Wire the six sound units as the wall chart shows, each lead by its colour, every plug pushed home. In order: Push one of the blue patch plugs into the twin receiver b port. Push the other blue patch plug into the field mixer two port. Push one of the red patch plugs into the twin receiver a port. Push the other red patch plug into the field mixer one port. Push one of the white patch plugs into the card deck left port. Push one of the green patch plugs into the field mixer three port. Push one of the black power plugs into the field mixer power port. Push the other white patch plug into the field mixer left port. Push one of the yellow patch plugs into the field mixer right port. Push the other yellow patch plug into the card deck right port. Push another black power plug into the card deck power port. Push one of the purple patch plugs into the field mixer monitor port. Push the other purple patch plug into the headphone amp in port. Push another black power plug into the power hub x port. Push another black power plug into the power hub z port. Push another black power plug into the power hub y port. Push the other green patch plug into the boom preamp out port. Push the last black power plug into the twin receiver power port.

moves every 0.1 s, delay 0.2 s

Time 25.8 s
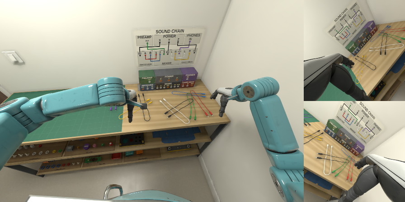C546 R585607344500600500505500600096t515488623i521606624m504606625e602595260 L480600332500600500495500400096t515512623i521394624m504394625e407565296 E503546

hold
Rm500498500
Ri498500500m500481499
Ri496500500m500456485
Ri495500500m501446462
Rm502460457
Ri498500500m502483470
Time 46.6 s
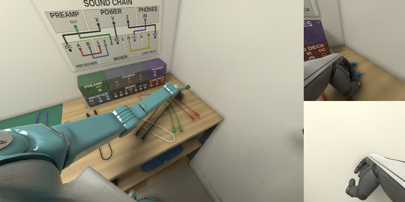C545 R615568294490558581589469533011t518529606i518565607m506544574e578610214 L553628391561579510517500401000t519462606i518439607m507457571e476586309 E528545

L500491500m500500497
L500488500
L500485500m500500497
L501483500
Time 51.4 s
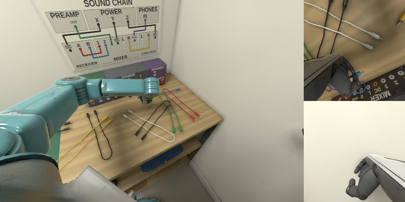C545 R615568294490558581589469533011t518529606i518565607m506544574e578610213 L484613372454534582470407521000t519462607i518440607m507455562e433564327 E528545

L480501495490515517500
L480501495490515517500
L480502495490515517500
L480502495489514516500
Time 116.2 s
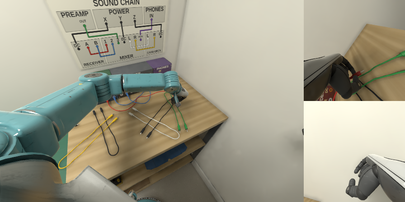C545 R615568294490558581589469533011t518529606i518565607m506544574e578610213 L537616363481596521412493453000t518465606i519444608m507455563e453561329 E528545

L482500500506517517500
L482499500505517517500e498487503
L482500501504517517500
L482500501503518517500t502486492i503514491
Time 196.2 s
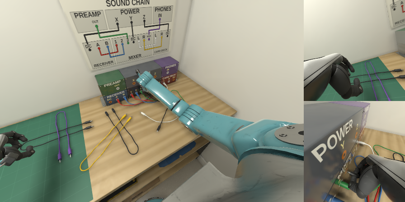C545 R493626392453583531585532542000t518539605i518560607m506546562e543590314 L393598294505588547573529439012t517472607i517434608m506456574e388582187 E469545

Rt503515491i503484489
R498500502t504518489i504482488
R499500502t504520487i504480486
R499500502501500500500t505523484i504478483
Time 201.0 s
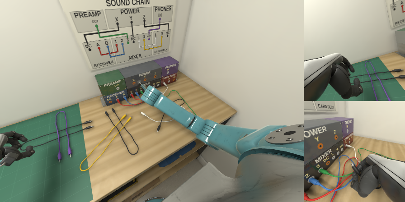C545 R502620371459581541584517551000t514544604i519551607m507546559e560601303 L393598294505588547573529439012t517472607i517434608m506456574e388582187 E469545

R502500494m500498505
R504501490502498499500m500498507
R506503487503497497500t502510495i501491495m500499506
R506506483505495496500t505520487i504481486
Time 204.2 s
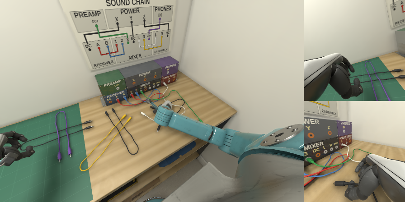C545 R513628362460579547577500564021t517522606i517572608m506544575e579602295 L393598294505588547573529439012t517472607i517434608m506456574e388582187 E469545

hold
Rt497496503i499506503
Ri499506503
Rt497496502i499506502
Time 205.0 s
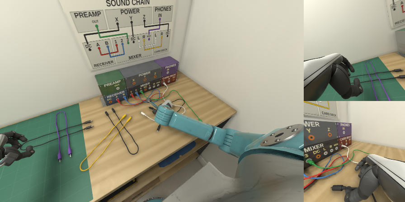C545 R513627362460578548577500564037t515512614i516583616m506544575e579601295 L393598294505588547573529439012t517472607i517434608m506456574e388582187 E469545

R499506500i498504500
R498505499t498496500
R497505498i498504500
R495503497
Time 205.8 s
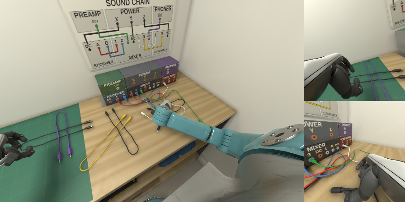C545 R511626361461579548577500564044t514508614i514589615m506544575e577602295 L393598294505588547573529439012t517472607i517434608m506456574e388582187 E469545

R491490502t501502500i501497500
R494491502i501498500
R496494502t501501500
R497496501e498497504
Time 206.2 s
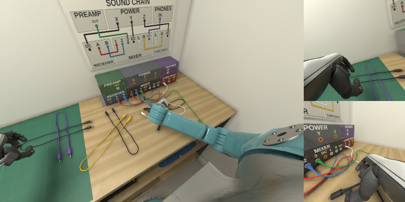C545 R507623361461579547577500564040t514509614i514585615m506544575e573603297 L393598294505588547573529439012t517472607i517434608m506456574e388582187 E469545

hold
hold
hold
hold
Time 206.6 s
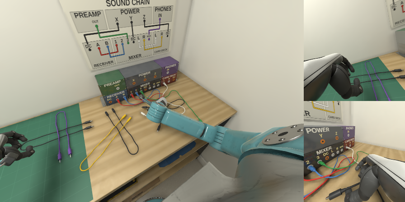C545 R506622362460579547577500564039t515510614i515584615m506544575e571602298 L393598294505588547573529439012t517472607i517434608m506456574e388582187 E469545

R504500502
R509501504
R513502505
R515502506
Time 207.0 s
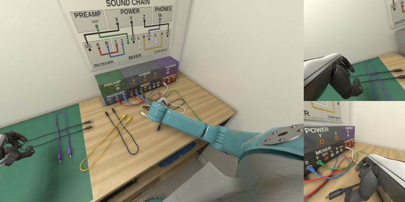C545 R507622362460579547577500564039t515510614i515584615m506544575e572602298 L393598294505588547573529439012t517472607i517434608m506456574e388582187 E469545

R516502507
R515503506
R512502505
R507501503t500498504i500502504
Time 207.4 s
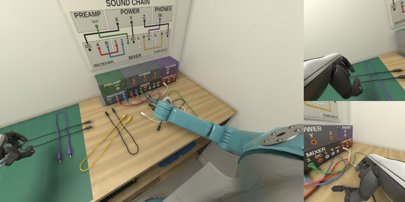C545 R513623365460579547577500564039t515510614i515584615m506544575e578601297 L393598294505588547573529439012t517472607i517434608m506456574e388582187 E469545

R503500501t501495509i501507510
R501500500t500488510i500513509
Rt499485506i501513504
Rt501486501i500512499
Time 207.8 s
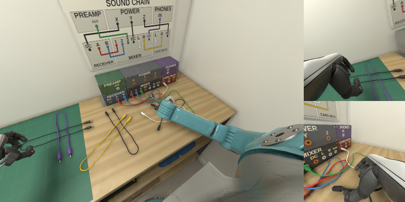C545 R516623366460579547577500564047t515506621i515591623m506544575e580600297 L393598294505588547573529439012t517472607i517434608m506456574e388582187 E469545

Rt500490498
hold
Rt500498499
Rt500499500
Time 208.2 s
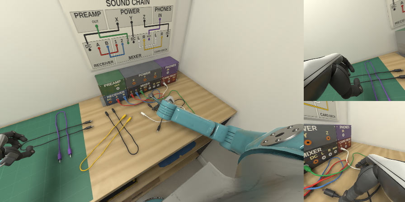C545 R516624366460579547577500564070t515489623i515605624m506544575e581600297 L393598294505588547573529439012t517472607i517434608m506456574e388582187 E469545

hold
hold
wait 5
R500497500
R500494500t500507502i500498501
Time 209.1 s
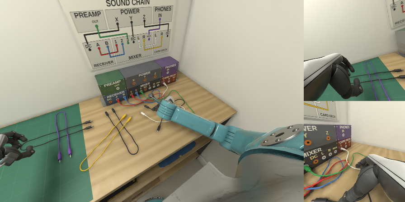C545 R516624366460579547577500564072t515488623i515606624m506544575e581600297 L393598294505588547573529439012t517472607i517434608m506456574e388582187 E469545

R500491500t500513502i500492502e501496505
R500490500t500515500i500489501
R498489499500499500500t500511497i500488500
R496490499500497500500t500508493i500489494
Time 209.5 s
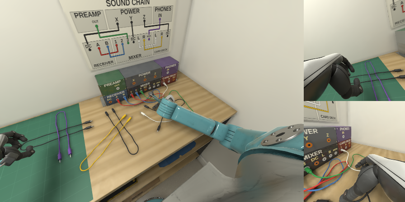C545 R516621366460579547577500564064t515494625i515602625m506544575e581599298 L393598294505588547573529439012t517472607i517434608m506456574e388582187 E469545

R490491497500494500500t500509487i500487486
R485492495500490500500t501510485i501488483
R479494492500487500500t501510489i501490489
R475497491500485500500t501512495i501490496
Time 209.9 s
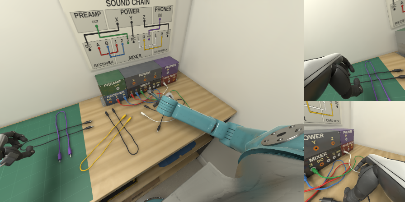C545 R514617365458579545574500568039t515509618i515584619m506544575e580598299 L393598294505588547573529439012t517472607i517434608m506456574e388582187 E469545

R476501492500486500500t501510498i501490499e499498504
R481505493500489500500t501509499i501495500e500499503
R489506496500494500500t500501500i500499500e499501500
R494507497t500502498i501493497m500500498e499502498
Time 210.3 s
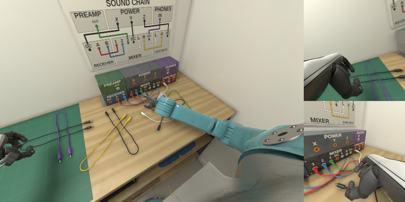C545 R503616361450579535557500582017t517524607i517568608m506544575e580597301 L393598294505588547573529439012t517472607i517434608m506456574e388582187 E469545

R497505499t500497500i500498500m500499500
R499503500t500502500
Rt501509497i501492497m500500499
Rt500501500i500500501m500501500
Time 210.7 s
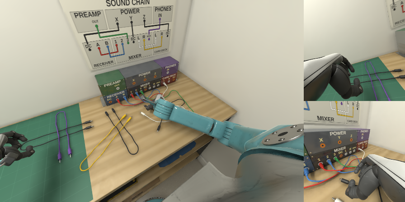C545 R500618360449579533554500584014t517526606i518565607m506543574e579598301 L393598294505588547573529439012t517472607i517434608m506456574e388582187 E469545

Rt500499501
Ri499505502m500500501
R499500500
R495501503
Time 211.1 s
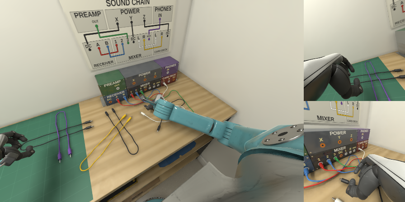C545 R500618360449579533554500584010t517529606i518564608m506544574e579598300 L393598294505588547573529439012t517472607i517434608m506456574e388582187 E469545

R489502507
R485507509
R485512509501501501500
R491514506
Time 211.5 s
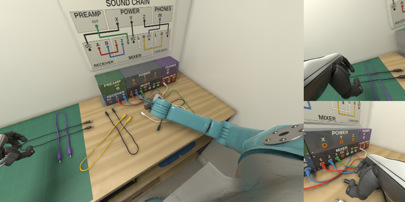C545 R498619361449579533554500584012t517528607i517566608m506544574e576599301 L393598294505588547573529439012t517472607i517434608m506456574e388582187 E469545

R496513503500501500500
R500513500
R501512499
R501509499
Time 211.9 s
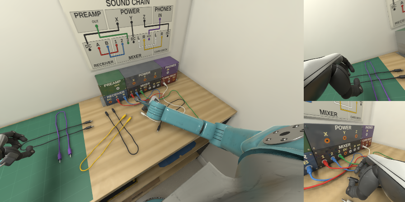C545 R494625364449579534555500583012t517528607i517566608m506544574e572600301 L393598294505588547573529439012t517472607i517434608m506456574e388582187 E469545

R501507500
R501506500
R500504500
R500503500
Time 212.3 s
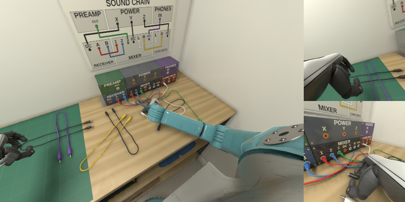C545 R494629364449579534555500583012t517528607i517566608m506543574e572601299 L393598294505588547573529439012t517472607i517434608m506456574e388582187 E469545

hold
Rt500503500i500497500
Rt500505500i500495500
Ri501495500
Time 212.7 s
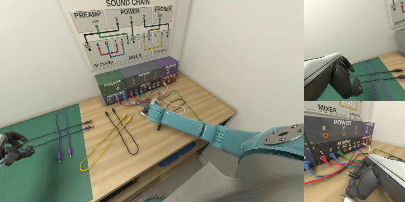C545 R494629364449579534555500583012t517528606i517566608m507543574e572602299 L393598294505588547573529439012t517472607i517434608m506456574e388582187 E469545

Ri501495500
Ri501495500
Rt499502500i500495500
Rt500503500i499500500
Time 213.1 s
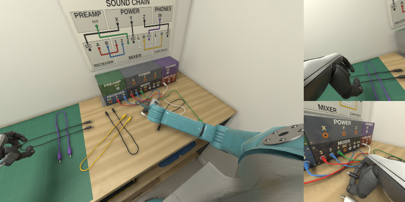C545 R494629364449579534555500583004t518533606i518560608m507543574e572602299 L393598294505588547573529439012t517472607i517434608m506456574e388582187 E469545

Rt500499500i500499500
Rt501510495i502490494m500500499
Rt502520487i504480486m500500497
Rt503527481i506476480m500500497
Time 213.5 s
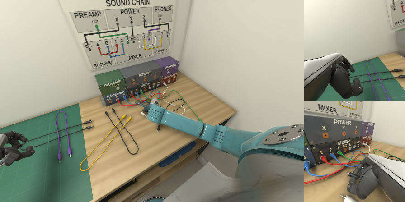C545 R494629364449579534555500583003t518533606i518558608m507543573e572602299 L393598294505588547573529439012t517472607i517434608m506456574e388582187 E469545

R500498500i505477482m500500497
R500494500t503526482i505476482m500500497e502497504
R500489500t503524483i505476483m500500497
R500486500t503521486i505479485m500500497
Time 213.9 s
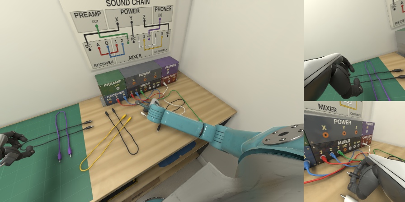C545 R494629364449579534555500583000t518536605i519556606m507543570e572602299 L393598294505588547573529439012t517472607i517434608m506456574e388582187 E469545

R500483500t503517489i504482488m500500497
R500483500t502514492i503485491m500500497
R500489500t501511493i502487493m500500497
Rt501512493i503487493
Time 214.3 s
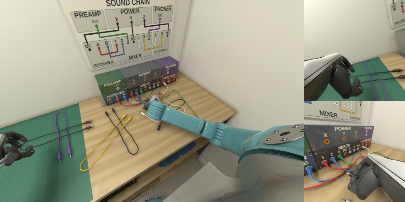C545 R494622364449579534556500583000t518536606i519556607m507544566e572600301 L393598294505588547573529439012t517472607i517434608m506456574e388582187 E469545

hold
Rm500501499
hold
R500499500
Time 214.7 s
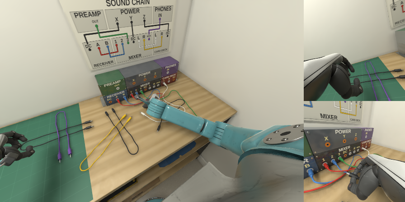C545 R494621364449579534555500583000t518535606i519556608m507544563e572600302 L393598294505588547573529439012t517472607i517434608m506456574e388582187 E469545

R501495502499502500500
R502491504497505501500
R503491508494509502500
R505492513491513502500
R506495520489518503500e476495512
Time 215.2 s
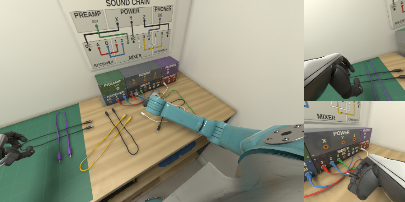C545 R495618365450579534560503580000t518535606i519556608m507545563e570600302 L393598294505588547573529439012t517472607i517434608m506456574e388582187 E469545

R506499526487521504500t502514492i503486491
R505504531487522506500
R503509533488520507500t503517490i504484489
R499513531491516506500t503519488i504481487
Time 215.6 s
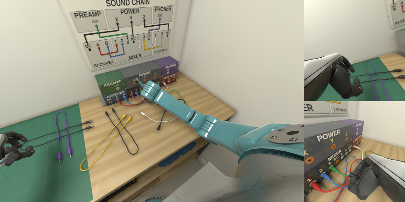C545 R497617373454582534576517563000t518535606i519556608m507545563e560598307 L393598294505588547573529439012t517472607i517434608m506456574e388582187 E469545

R496514528494511504500t503522486i505479485
R495512522t504524483i506478482
R495510515500502500500t504527481i506476480
R496507508
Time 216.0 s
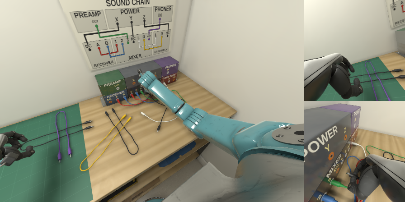C545 R497622386455583532586532539000t518535606i519555607m507545563e548593312 L393598294505588547573529439012t517472607i517434608m506456574e388582187 E469545

R498503505t504525482i506477482m500501500
Rt503522485i505480485m500501499
R500501501t503518489i504483488m500501498
Rt502514492i503486491m500501498
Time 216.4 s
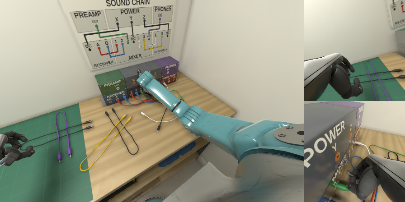C545 R496625391455583533587532537000t518536606i519555607m507545562e544591313 L393598294505588547573529439012t517472607i517434608m506456574e388582187 E469545

Rt502512493i503488493m500500499
Rm500500501
hold
hold
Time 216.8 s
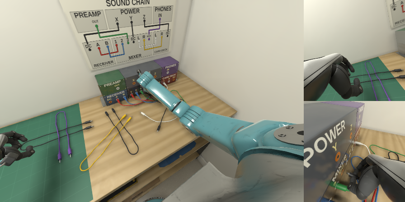C545 R495625391455583533587532538001t518535606i519556607m507546561e544591313 L393598294505588547573529439012t517472607i517434608m506456574e388582187 E469545

R498501501501498501500
R497501503502497502500
R497501504
R498500504
